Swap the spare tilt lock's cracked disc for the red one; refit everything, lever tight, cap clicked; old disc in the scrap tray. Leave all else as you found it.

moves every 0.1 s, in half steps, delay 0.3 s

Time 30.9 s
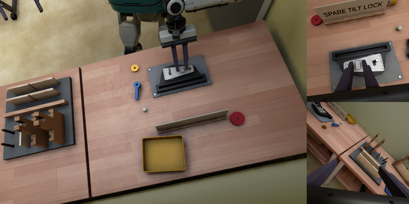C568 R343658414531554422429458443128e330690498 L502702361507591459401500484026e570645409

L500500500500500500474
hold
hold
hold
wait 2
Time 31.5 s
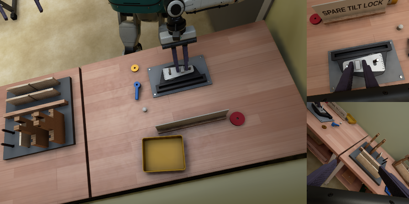C568 R343658414531554422429458443128e330690498 L502703361507591459401500484026e570646409

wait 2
L500486500
L500470500
L500460500
L500456500
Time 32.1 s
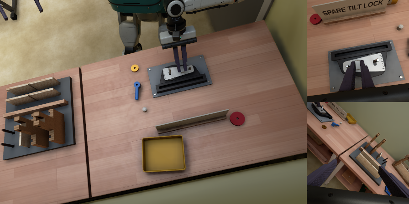C568 R343658414531554422429458443128e330690498 L502703361507591459401500484015e570646409

L500454500e500478500
L500454500
L499454498
L498456492
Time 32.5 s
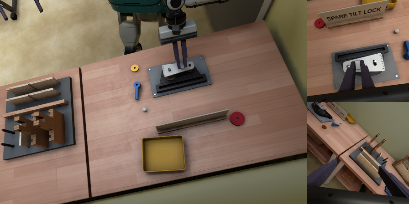C568 R343658414531554422429458443128e330690498 L502694361506591459401500484015e570643409

L497468475500498500500
L491488455
L488516439
L487542428498498501500
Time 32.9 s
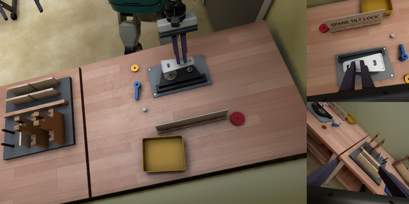C568 R343658414531554422429458443128e330690498 L502684360507591459401500484015e569639408

L487556424
L485562425497498499500e471518472
L485564425e468520471
L486566427498498501500e466522472
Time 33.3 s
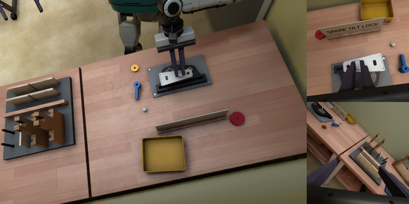C568 R343658414531554422429458443128e330690498 L500689346507591459402500483015e564640403

L490568440
L492562457
L496546478
L499530494500500500511
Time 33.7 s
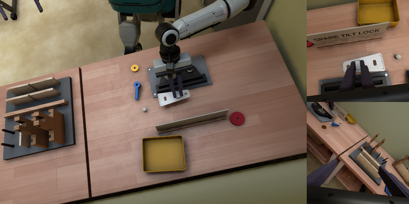C568 R343659414531554422429458443128e330690498 L497703331508591459402500481015e557645396

L500514500
hold
hold
hold
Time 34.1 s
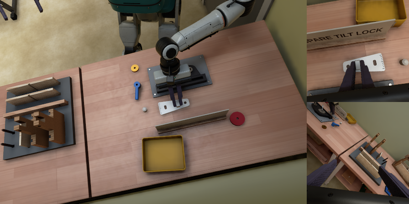C568 R343658414531554422429458443128e330690498 L496712326508591459402500481015e554649394

hold
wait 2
L500486500
L500468504498500501540
L496456520497504499540
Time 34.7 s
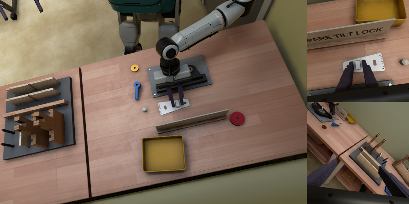C568 R343658414531554422429458443128e330690498 L496712326508591459402500481026e554649394

L492454538497508499540
L487460560497512499540
L484468581497516499540
L483474591496518500533
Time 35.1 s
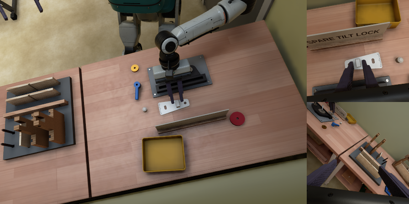C568 R343658414531554422429458443128e330690498 L495705329507590458401500483026e555647395

L482478589496516500500e524486522
L484490577497514499500
L487506560500512500500
L492528533
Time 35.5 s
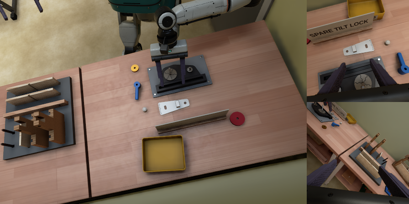C568 R343658414531554422429458443128e330690498 L492698347502589454400500495073e561645400

L496544511500502500500
L499542503
L501528502
L500512500
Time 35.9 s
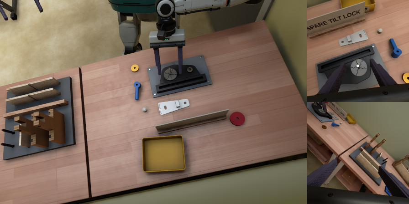C568 R343658414531554422429458443128e330690498 L490701357499588453400500502073e564644402

hold
hold
L500500500500500500460
L500500500500500500460
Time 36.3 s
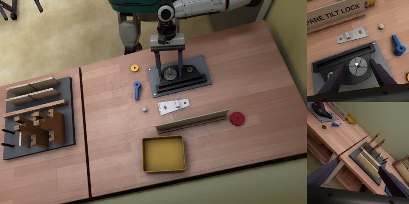C568 R343658414531554422429458443128e330690498 L490706357499588453400500502073e564647402

L500500500500500500460
hold
L500500500500500500460
L499500498500500500490
L501500497500500500490
L501500497500500500490
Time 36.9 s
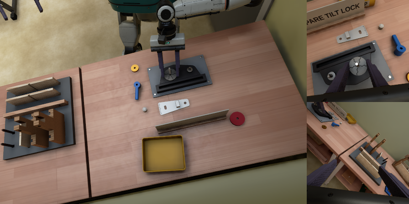C568 R343658414531554422429458443128e330690498 L490706358499588453400500502051e564647402

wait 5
L501482497
L501460497
L499442498
L499430498e497466499
L500426496
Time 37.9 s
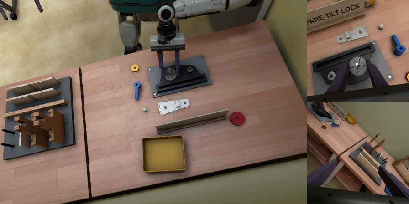C568 R343658414531554422429458443128e330690498 L490705358499588453400500502051e564647402

L500426491
L498432470497502499500
L494442452497504499500
L492462430496504502500
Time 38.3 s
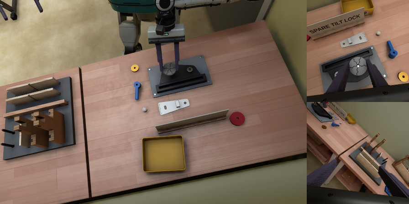C568 R343658414531554422429458443128e330690498 L490691357499589454400500502051e564641402

L492480417496504502500
L492494408496504500500
L491502404494504501500e472496480
L490508402494504501500e466500477
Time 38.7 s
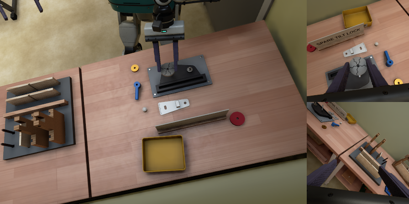C568 R343658414531554422429458443128e330690498 L489679347498588452400500504051e560637400

L490512398494506501500e463508474
L490518398494506501500
L490520398494506501500
L490522398493504499500
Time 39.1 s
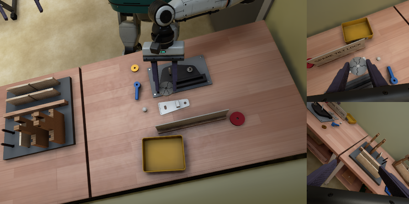C568 R343659414531554422429458443128e330690498 L487679327496587450400500507051e554637395

L490524398493504499500
L490530398494506501500
L491536400494506501500
L492548411494504501500
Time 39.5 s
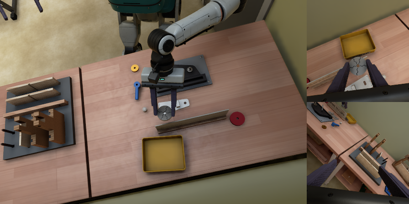C568 R343658414531554422429458443128e330690498 L484683305494585448401500511051e544639389

L491556424494504501500
L494554452496502500500
L498546479
L499526494
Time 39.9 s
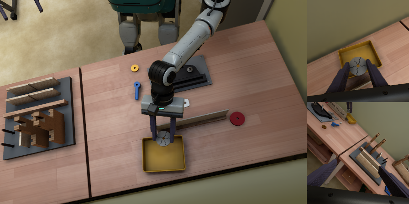C568 R343658414531554422429458443128e330690498 L482691284492584446401500515051e529644383

hold
hold
L500500500
L500502500
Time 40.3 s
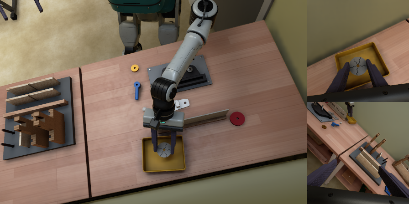C568 R343658414531554422429458443128e330690498 L482700277491583445401500516051e522648382

L500514500
L500528500
L500542500
L500548500
L500538500
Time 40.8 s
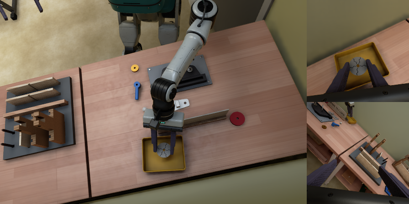C568 R343658414531554422429458443128e330690498 L482701277491583445401500516051e522649382

L500524500500500500517
L500510500
L500504500
hold
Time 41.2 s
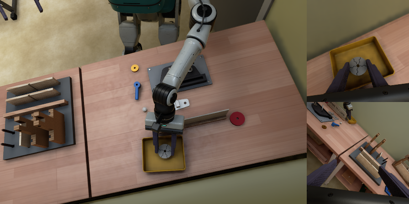C568 R343658414531554422429458443128e330690498 L482710277491583445401500516051e522653382

hold
hold
hold
hold
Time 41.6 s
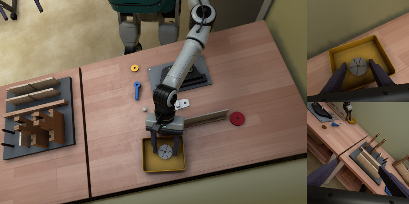C568 R343658414531554422429458443128e330690498 L482712277491583445401500516068e521654382

L500480500
L500460500
L504442503
L512436505500496500506
L538442513503484501500
L563454524504472500500
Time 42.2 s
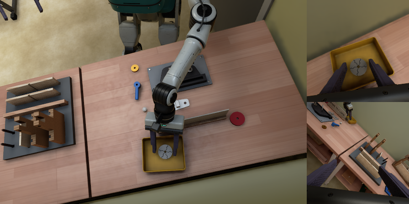C568 R343658414531554422429458443128e330690498 L482708277491583445401500516068e522652382

L580464532505466502500
L586472534504466503500
L587476535505464502500
L587474535505464502500
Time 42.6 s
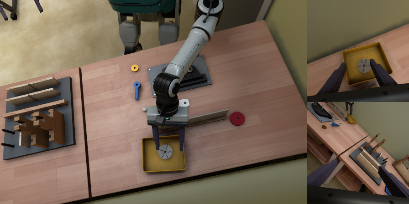C568 R343659414531554422429458443128e330690498 L489695280497584445400499504074e528646383

L585472536505464502500
L586476538505464502500
L585476536505464502500
L585480536505464502500
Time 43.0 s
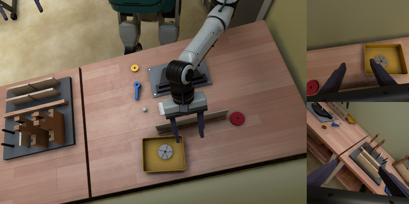C568 R343658414531554422429458443128e330690498 L508689288510585449403498478074e539642387

L585484536505464502500
L585492536507464501500e523486515
L586504538507464501500
L583518537505464502500
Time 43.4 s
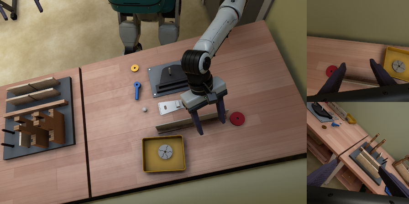C568 R343658414531554422429458443128e330690498 L527684296521587456412497452074e548639391

L578546535504466500500
L567570532504470500500
L546588522503480501500
L529592513501488502500
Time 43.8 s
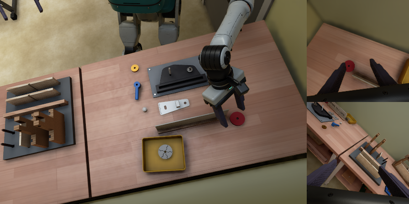C568 R343658414531554422429458443128e330690498 L545685304531589467429498430074e554638394

L513576505500494500500
L503552501
L500526500
L500510500
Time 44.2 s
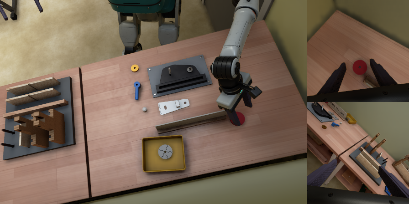C568 R343658414531554422429458443128e330690498 L556702309535590474441500419074e558645397

L500500500
hold
hold
hold
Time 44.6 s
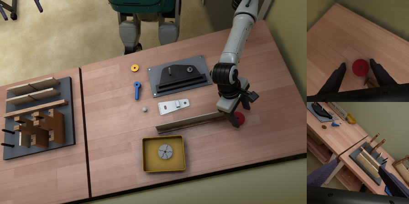C568 R343658414531554422429458443128e330690498 L557710309535590474442500419074e559648397

L494508496
L488518495502502499500
L491522495
L496520497500500500500
L500512500
L500504500
